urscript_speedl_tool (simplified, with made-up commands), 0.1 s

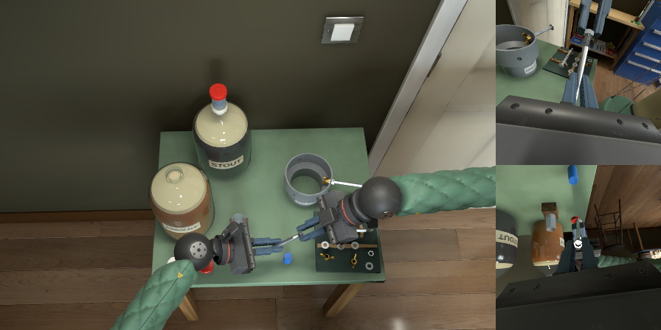R 129 1095 367, -69 71 -13, 24 5 -97, 13. L 68 1156 355, 92 35 18, 19 0 -98, 8. Base. Camera 1297, 0 90 44, 100 0 0

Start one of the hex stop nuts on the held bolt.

right: speedl(in_tool([0.000, 0.000, 0.000, 0.03, 0.01, 2.03]), a=5)
right: rq_move(254)
left: speedl(in_tool([0.000, 0.000, 0.000, 0.00, 0.00, 0.00]), a=5)
left: rq_move(255)
set_base([0.000, 0.000, 0.00])
